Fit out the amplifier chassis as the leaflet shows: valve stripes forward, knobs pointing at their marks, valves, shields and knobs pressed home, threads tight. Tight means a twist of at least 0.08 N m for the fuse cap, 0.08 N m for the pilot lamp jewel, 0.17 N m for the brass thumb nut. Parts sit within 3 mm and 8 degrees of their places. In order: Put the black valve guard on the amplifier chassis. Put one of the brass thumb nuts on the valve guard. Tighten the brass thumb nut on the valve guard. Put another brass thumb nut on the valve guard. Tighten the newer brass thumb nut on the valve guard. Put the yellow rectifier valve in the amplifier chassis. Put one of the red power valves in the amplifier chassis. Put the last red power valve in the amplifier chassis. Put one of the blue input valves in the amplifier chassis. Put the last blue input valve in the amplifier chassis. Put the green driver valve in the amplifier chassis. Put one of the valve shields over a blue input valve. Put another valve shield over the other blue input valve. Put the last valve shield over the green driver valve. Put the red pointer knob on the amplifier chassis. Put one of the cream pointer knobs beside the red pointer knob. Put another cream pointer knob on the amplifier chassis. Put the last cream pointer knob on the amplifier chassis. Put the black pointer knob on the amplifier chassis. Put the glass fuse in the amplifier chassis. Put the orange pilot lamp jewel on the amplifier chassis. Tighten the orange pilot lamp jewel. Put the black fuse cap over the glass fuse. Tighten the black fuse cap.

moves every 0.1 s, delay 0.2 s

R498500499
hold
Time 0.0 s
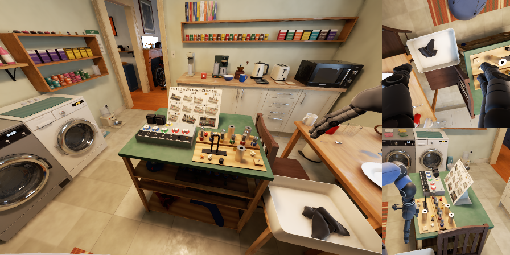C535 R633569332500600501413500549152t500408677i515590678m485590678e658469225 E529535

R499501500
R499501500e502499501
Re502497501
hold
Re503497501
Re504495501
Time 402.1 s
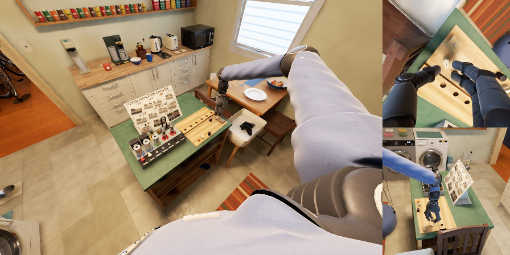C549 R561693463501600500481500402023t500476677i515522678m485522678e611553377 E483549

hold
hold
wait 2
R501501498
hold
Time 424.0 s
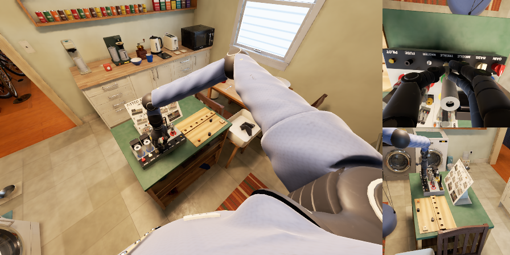C549 R451688374499600500424500436005t500487676i515514678m485514678e553559387 E483549

R502506499500503500500
R503505499500502500500
R502505499
R501505499
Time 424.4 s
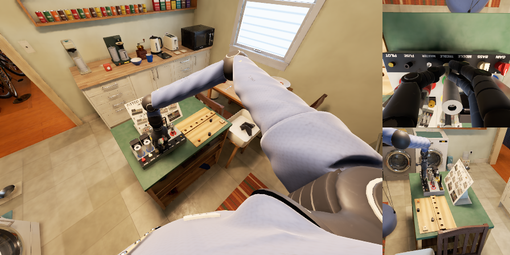C549 R452690374500600501420501440005t500487676i515514678m485514678e552561387 E483549

R501505499
R501505500
R501505500
R502505499
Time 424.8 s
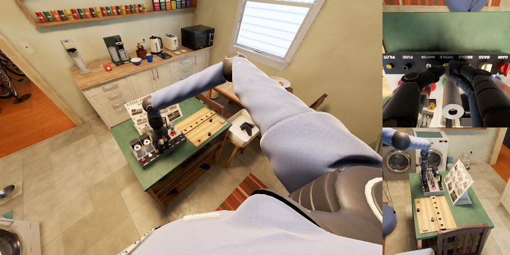C549 R452692374500600501420501440005t500487676i515514678m485514678e552562387 E483549

R502504499
hold
hold
hold
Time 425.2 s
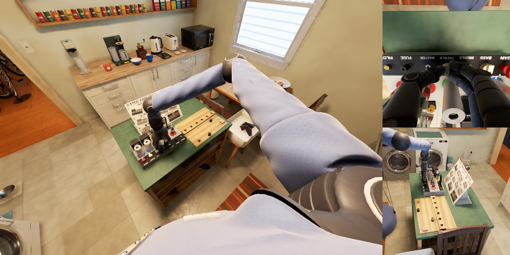C549 R452694374500600501420501440005t500487676i515514678m485514678e552563386 E483549

R501504499
R501508499
R502509499
R502511499
R501511499
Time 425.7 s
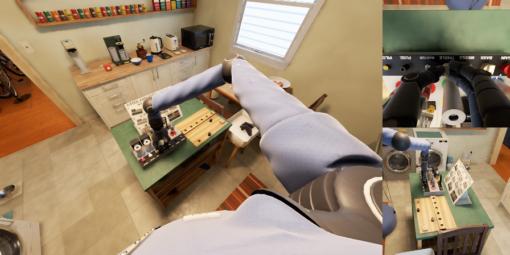C549 R452694375500600501420501440005t500487676i515514678m485514678e552564387 E483549

R501512499
hold
R502511499
R502508499
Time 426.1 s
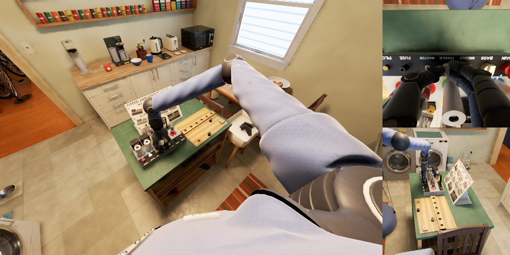C549 R451695375500600501420501440005t500487676i515514678m485514678e551565387 E483549

R502505499
R501503499
R501501499
hold
R501501499
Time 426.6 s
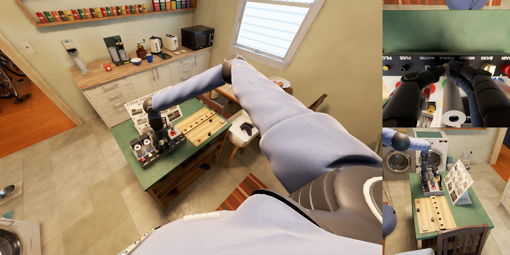C549 R452695375500600501420501440005t500487676i515514678m485514678e552564387 E483549

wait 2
Rt500512495i500490497m500491497
Rt500501500i500499500m500499500
Rt500499500i500501500m500501500
Rt500497500i500502500m500503500
Rt500497499i500503499m500504499
Rt500492500i500507500m500507500
